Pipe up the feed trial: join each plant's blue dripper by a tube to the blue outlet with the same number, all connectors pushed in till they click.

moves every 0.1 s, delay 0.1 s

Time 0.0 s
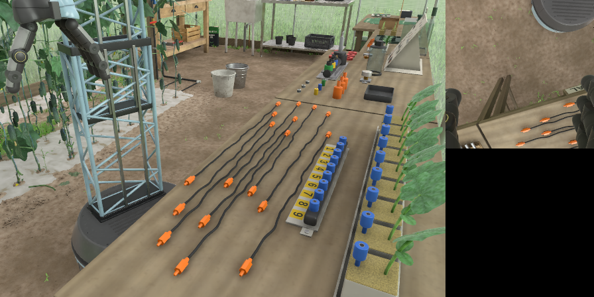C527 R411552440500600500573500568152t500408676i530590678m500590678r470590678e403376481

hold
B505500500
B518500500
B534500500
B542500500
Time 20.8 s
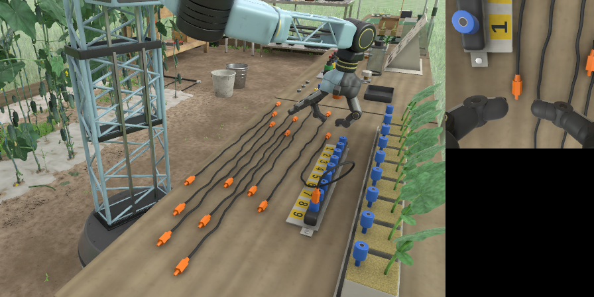C527 R587610517491599505412490546027t500474658i530625657m500524660r470624657e490521466

R497519497500501500500e496511502
R497519497e499502500
R498516498e503494499
R499512499t500501500m500498500e504492499
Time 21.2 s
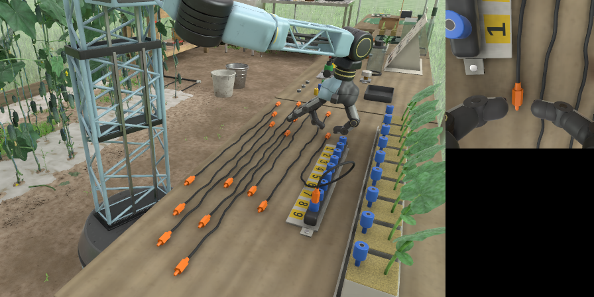C527 R586617516491599505412489547027t500474658i530625657m500524660r470624657e489524467

R499509500t500505500m500495500
R500506500m500495500
R500503500t500504500m500495500
Rt500503500m500495500
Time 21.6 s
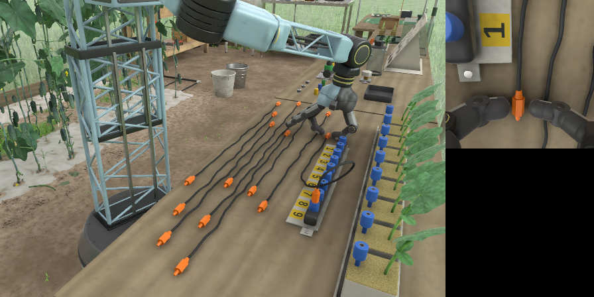C527 R586621516491599505412490546020t500477658i530625657m500520660r470624657e490522467

Rt500503500m500495500
Rt500503500m500495500
Rt500504500m500495500
Rt500504500m500495500
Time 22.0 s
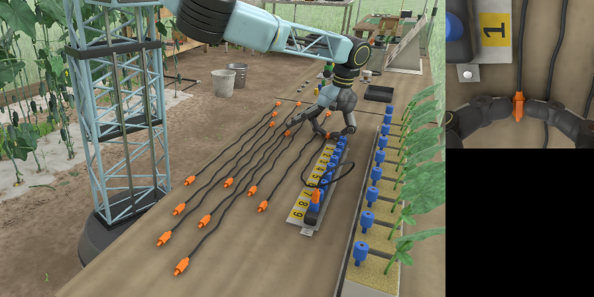C527 R586622516491599505412490546011t500480658i530625657m500514660r470624657e490522467

Rt500501500m500499500
Rt500502498i500499501m500495497r500499501
Rt500504498i500498502m500494497r500498502
Rt500504498i500497502r500497502
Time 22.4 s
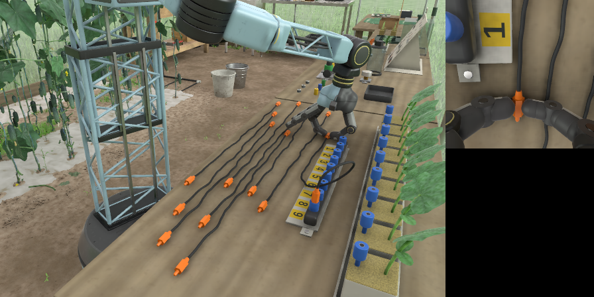C527 R586622516491599505412490546007t500482658i530624658m500512660r470624658e490522467

R500498500t500504498i500497502m500493497r500497502
R500496500i500497502m500492496r500498502
R500493500t500505497i500495504m500491495r500495504
R500489500
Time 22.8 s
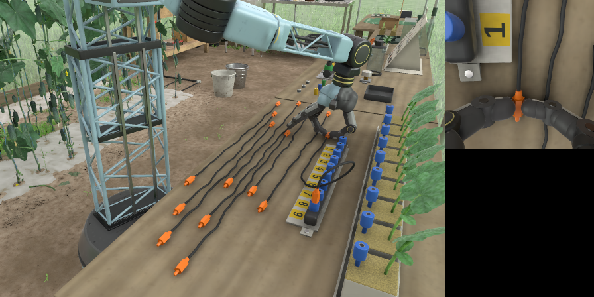C527 R586621516491599505412490547006t500482658i530620661m500512661r470621660e490522467

R500484500t500506497i500495504m500490494r500498502
R500477500
R499470500i500497502m500488493r500505496
R500459500e497481492
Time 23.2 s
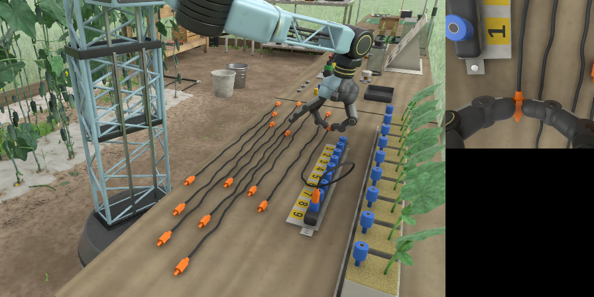C527 R586613516491599505412490547006t500483658i530615665m500512661r470616665e490518465

R500449499t500507496i500498502m500487492e499476492
R500440496498499501500e500468491
R500437491494498501500t500508496i500497502m500485491r500502498e504459492
R499445479485497501500t500509496i500499500r500502499e510452496
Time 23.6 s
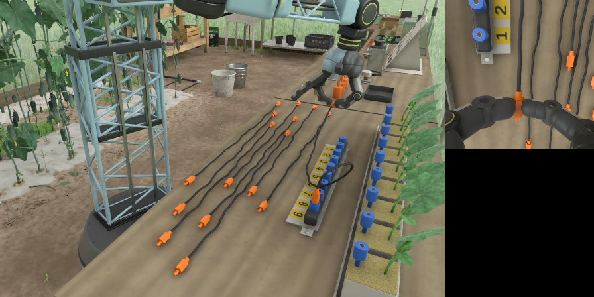C527 R586591515491600503412491546006t500483658i530613667m500512661r470615665e490508462

R499458468478496501500m500484490e513450500
R500476460473494501500t500509495i500498501m500483489r500502498e516457505
R500490457471493501500e518465509
R499499455470492500500t500510494i500497502m500481488r500497502
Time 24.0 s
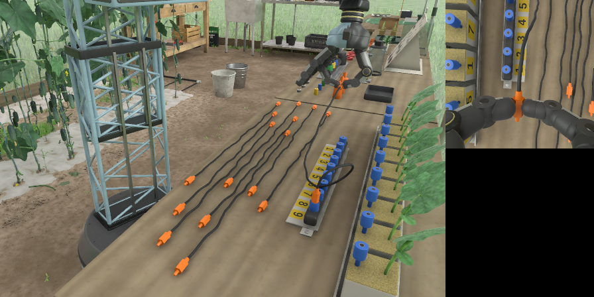C527 R586576501492595471409504540005t500483658i530611667m500512661r470615665e494489461

R498500454470491499500i500497502r500495504
R498500454471489499500t500511494m500480487r500494504
R498500453471488498500e505483504
R498500453472486498500t500512494i500498501m500479486r500499501
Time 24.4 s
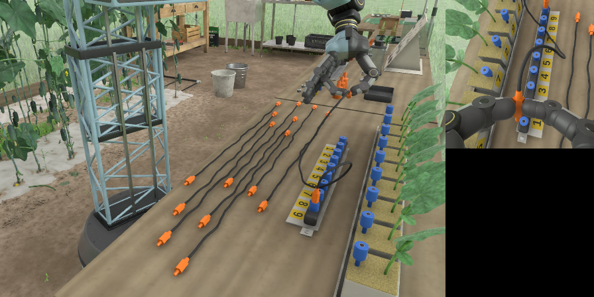C527 R585575481500576435405519523005t500483658i530608669m500512661r470610668e498478464

R497501451473484498500t500512493i500498501m500478485r500497501
R497500450474482498500t500513493i500497502r500498501
R496501449475481498500m500477484r500499500
R496501448477480498500t500513492i500498501m500476483r500496502
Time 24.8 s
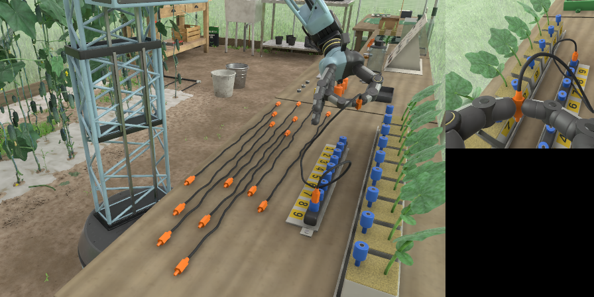C527 R585574460520547414404525491005t500483658i530605671m500512661r470607670e498472464

R496500447478479499500
R496500446479478501500t500514492i500498501m500475482r500495503
R496500444479477502500t500516491i500498501m500474483
R496503443481477503500
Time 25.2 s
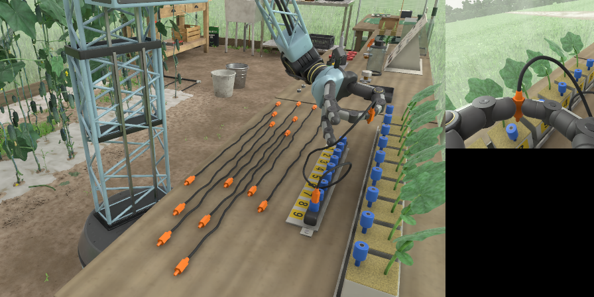C527 R585573438546520414412518457005t500483658i530603672m500512661r470603672e494467462

R496507445482477504500t500517490i500498501m500473481r500498501
R497517459487483504500t500517489i500498501m500472479r500498501
R497527476492489503500
R499529490t500518488i500497501m500470478r500498501
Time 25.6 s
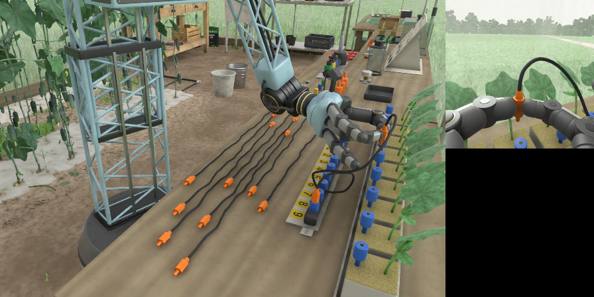C527 R584577419567505426426502433005t500484658i530601673m500512661r470601674e489468458

R499524496499498500500
R499513500t500519488i500498501m500469477r500497501
hold
R500501501t500520487i500498501m500468476r500498501
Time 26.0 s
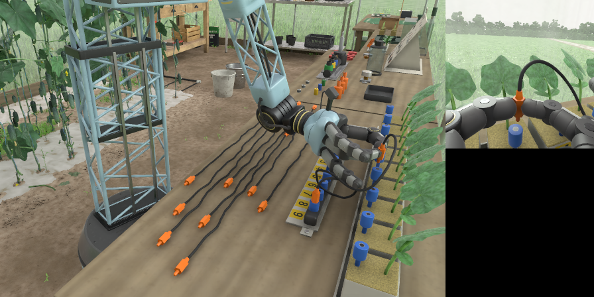C527 R584585418570504428428500430005t500484658i530598674m500512661r470598675e490477458

R500501500m500467475r500498501
Rt500520486i500497501
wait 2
R501503500
R502506500
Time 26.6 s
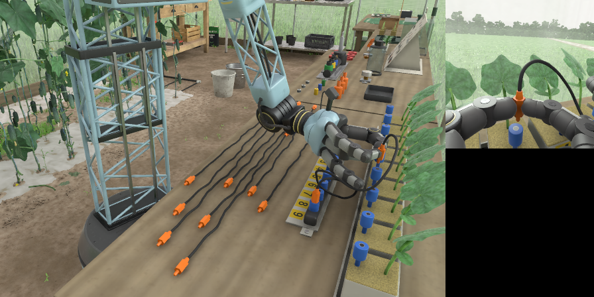C527 R584585418570504428428500430004t500484658i530595675m500512662r470596676e490477458

R502507500
R502506500
R501505500
R500506500
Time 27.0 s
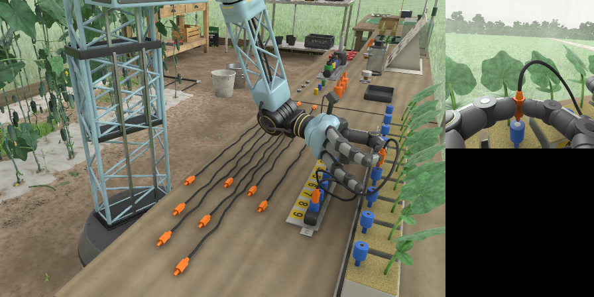C527 R585588418570504428428500430004t500484658i530595675m500512662r470596676e490480458

R500508500
R500509500
R500511500
R500513500
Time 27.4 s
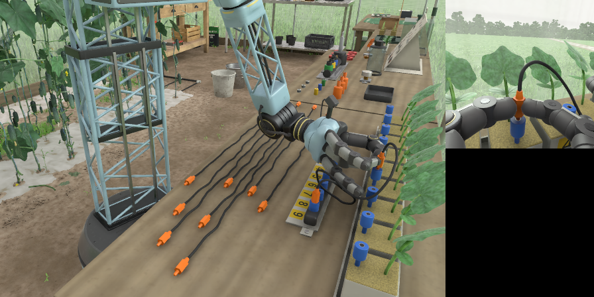C527 R585590418570504428428500430004t500484658i530595675m500512662r470595676e491482459

R500516500
R500517499
R500515499
hold
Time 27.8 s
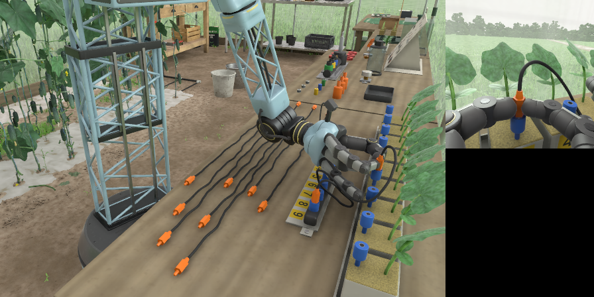C527 R584592418570503428428500430004t500484658i530595675m500512661r470595676e491485459

hold
R500507500t500518489i500502500m500470478r500502499
R500502500t500507495i500511495m500485489r500514493
R500500500t500495499i500522488m500504497r500521488
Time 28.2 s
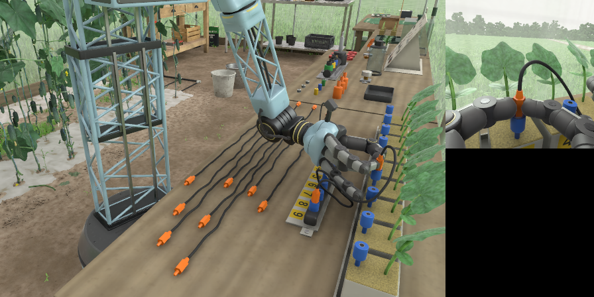C527 R584592418570504428428500430004t500484658i530597675m500512662r470596675e491484459

Rt500490501i500517490m500512499r500516490
Rt500489502i500516489m500513500r500518486
R498499501t500492501i500510492r500519484
R491494508t500497500i500508493m500503500r500518485
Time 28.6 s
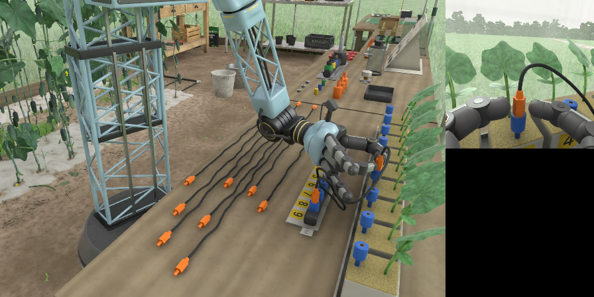C527 R585592418570504429429500430024t500475659i530619662m500523660r470618663e491484459

R482488517502500502500r500512488
R472483529507500507500
R465481536512501511500i500504497
R462481539515501515500r500506493
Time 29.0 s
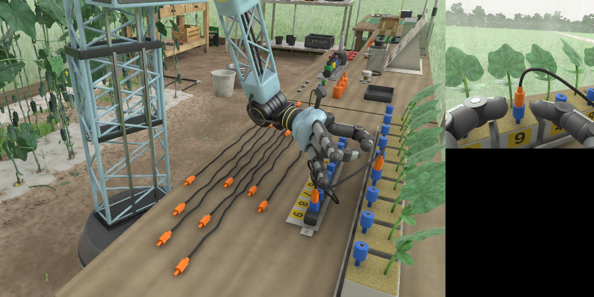C527 R576587427570513429429500430027t500473658i530621660m500524660r470627655e488475457

R462482539517500517500i500503497r500507493
R469484544519502516500i500501499r500502498
R477487552520505515500r500497502
R494494559520509512500r500496504e515458522
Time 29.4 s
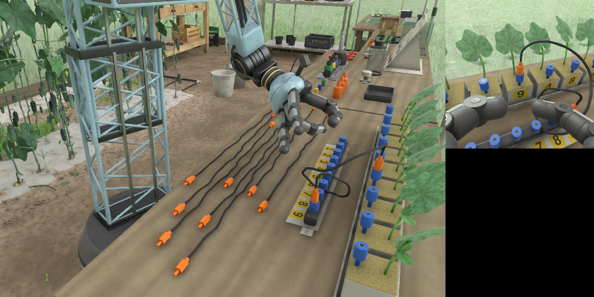C527 R561581444562544435427502432027t500473658i530625656m500524660r470629653e481449458

R510500562519513508500
R521505563518516505500r500500499
R524506562517517504500r500502498
R524506562516517504500
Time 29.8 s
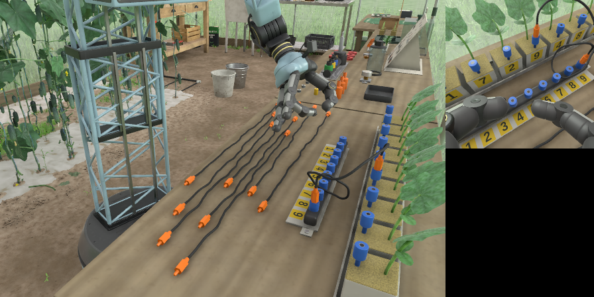C527 R565582469545565439415510448027t500474658i530625656m500524660r470622659e489438466

R524506562516517504500r500503497
R525506561516517504500r500503497
R525506561517516503500r500503497e525513516
R524506561517516503500r500504496e523519513
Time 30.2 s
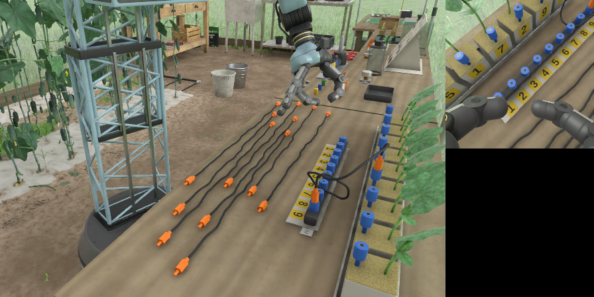C527 R574584494527580446405514473027t500474658i530625657m500524660r470622660e503440476

R523506560516516503500e522522512
R523507560516516503500e522524513
R524507560516516503500e521525513
R523506559516516503500e520528512
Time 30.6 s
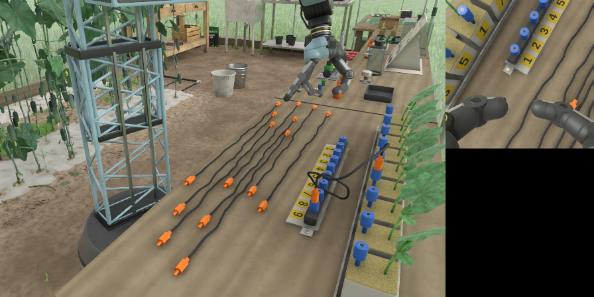C527 R583587520512591461401513499027t500474658i530625657m500524660r470622659e512449481

R523506558516516503500
R523507558516516503500
R523507558516517503500
R521512556516516502500
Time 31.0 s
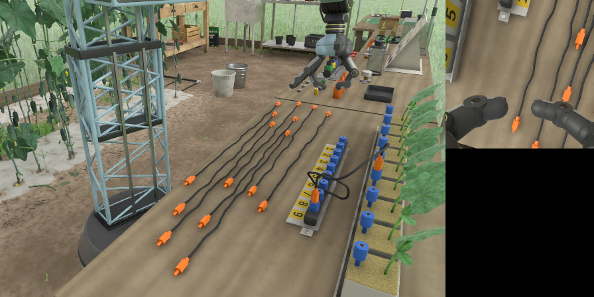C527 R592590545501598481403505525027t500474658i530625657m500524660r470622659e521460487

R520519553515515502500
R516529541512512502500e512542512
R511537527508507501500e509540510
R505538513504503499500e505532507
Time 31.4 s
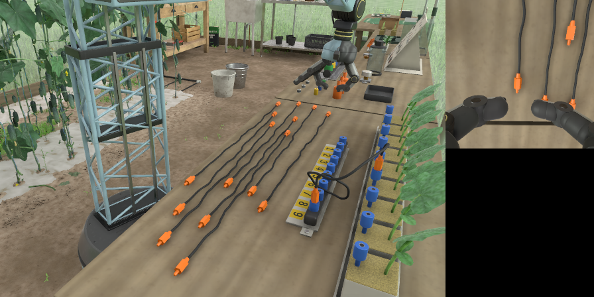C527 R599599565494600500410495544027t500474658i530625657m500524660r470622659e528475494

R501531504502501499500
R500519500
hold
hold
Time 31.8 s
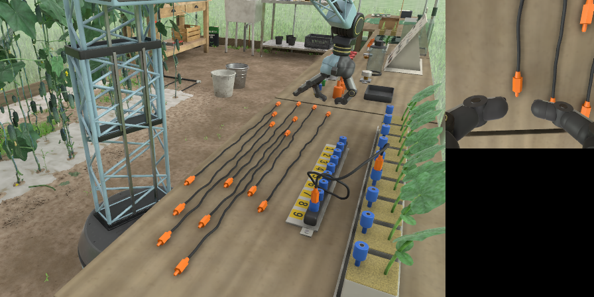C527 R600611568495600503411494545027t500474658i530625657m500524660r470622659e529486497

hold
R498506496
R496514494
R495519493500501500500
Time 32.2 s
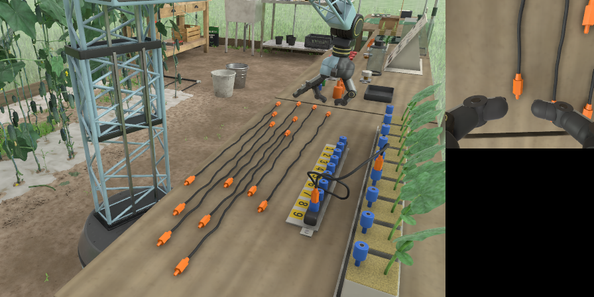C527 R600612567495600503411494545027t500474658i530625657m500524660r470622659e529486496

R496518494
R498515495
R499512497t500502500m500498500r500503497
R499510499t500505500m500495500
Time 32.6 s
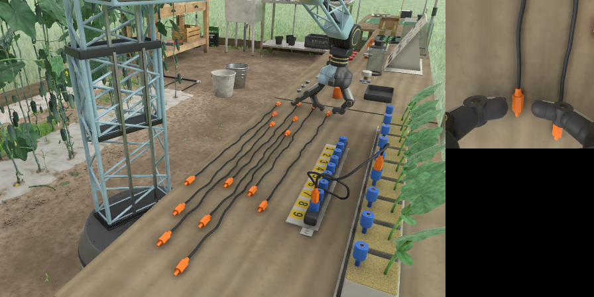C527 R598619564495600503411494546027t500474658i530625657m500524660r470622660e528490496

R499507500m500495500
R500504500t500504500m500495500
R500501500t500503500m500495500
Rt500503500m500495500
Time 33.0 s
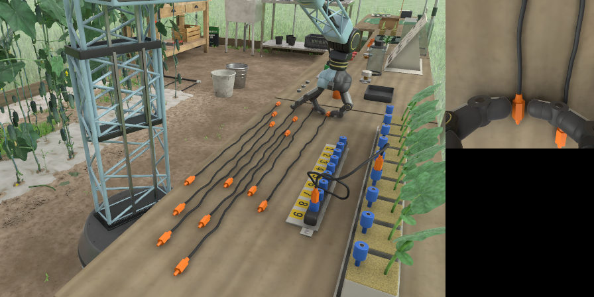C527 R598622564495600503411494546017t500478658i530625657m500518660r470621660e528492496

Rt500504500m500495500
Rt500504499m500495500
Rt500504499m500495500
Rt500500499m500499499
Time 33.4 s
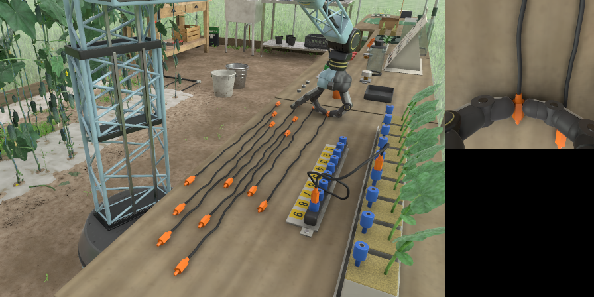C527 R598622564495600503411494546008t500482658i530625657m500513661r470621660e528492496

Rt500502498i500497503m500495497r500502498
Rt500503498i500495504m500494497r500501499
R500499500r500501499
R500497500t500504498i500497503m500494497r500501499
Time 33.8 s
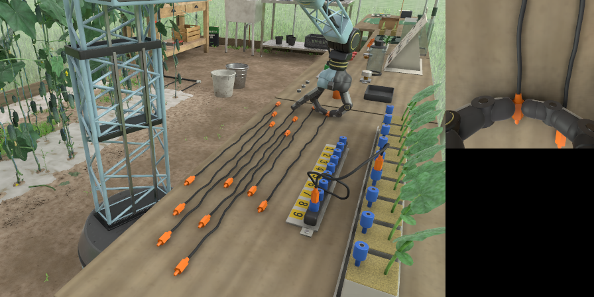C527 R598622564495600503411494546006t500482658i530621660m500512660r470620661e528492496

R500496500i500496503m500493496r500501499
R500494500t500505498m500492496r500501499
R499489500r500501499
R499484500t500506497i500497502m500491495
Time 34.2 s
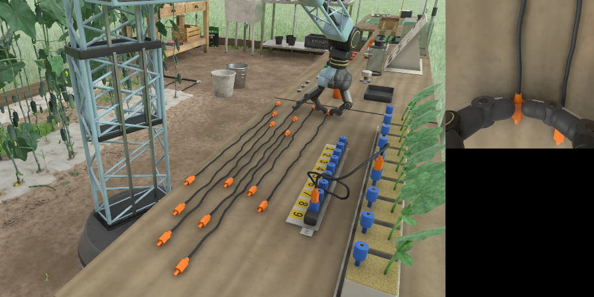C527 R598620564495600503411494546006t500482658i530616663m500512660r470617664e528491496

R500477500m500490494r500502499
R500470500t500507497i500497502m500489494
R500459500m500488493r500501499e496475492
R500449499499500500500t500508496i500498502m500487492r500499501
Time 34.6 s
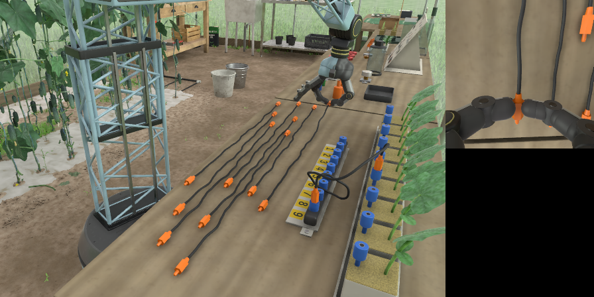C527 R598609564495600503411495546006t500483658i530614665m500512660r470617663e528485494

R499440494498500500500i500498502m500486492r500497502
R497436486495500499500e490454491
R494445470489499498500t500509495i500497501m500485491r500499501
R491458455484499498500i500498501m500484490r500497502
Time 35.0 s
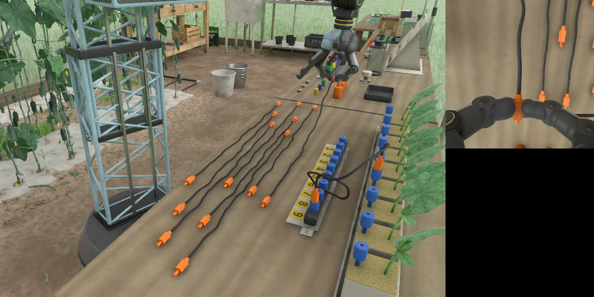C527 R597585560497600497411499546006t500483658i530612667m500512660r470615665e524469490

R489476444480499497500
R488489438478499497500t500510495i500499501m500483490r500499501
R487497434477498496500i500498501m500482489r500498501e494475502
R488499433477497496500t500511494i500497502m500481488r500498501e495480502
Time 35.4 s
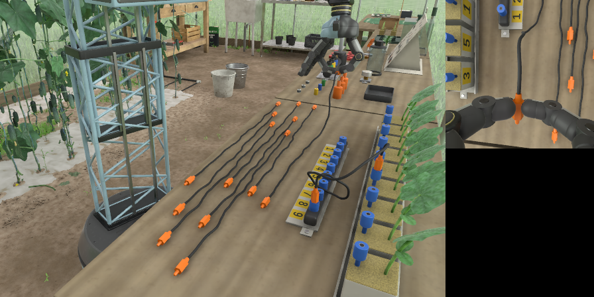C527 R593576536503595470411516542005t500483658i530610668m500512660r470613666e520450490

R487500433477497497500r500499500e497485503
R487499433477496497500t500512494i500498501m500480487r500497502
R487500433477495497500t500512493i500498501m500479486r500495503
R487500433477494497500
